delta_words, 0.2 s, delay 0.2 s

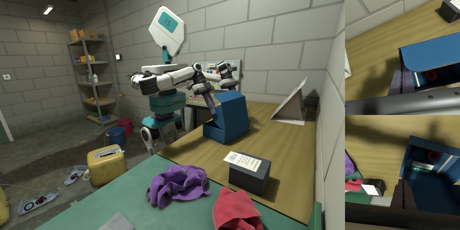R 210 267 796, 33 84 -42, 76 2 65, 2. L 393 267 927, 28 84 -46, -87 3 -48, 2. Base. Camera 437, -2 32 95, 100 6 0

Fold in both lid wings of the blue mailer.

R right 3 down 10 away 13 tipnear 3 cw 10 tipright 6 close 2 L left 12 down 11 away 1 tipnear 6 ccw 11 close 2 B500500500
